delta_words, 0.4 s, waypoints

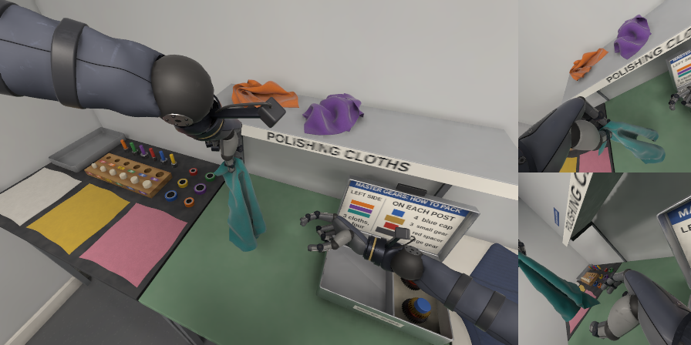R 128 512 319, -98 17 -10, -10 0 99, 60, tips 15 9 125, 24 84 125, 6 84 125, -10 40 66, -21 39 59. L -56 301 345, 0 100 0, -17 0 -99, 0, tips 15 -43 124, 25 -49 125, 5 -48 126, -10 -43 56, -22 -42 51. Head 0 43. Camera 722, 0 68 73, 100 0 0

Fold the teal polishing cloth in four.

R close 1t500499500i500500500r500500500l500501500 L right 0 tipaway 0t503473487i494515493m499513492r500500500l501500500
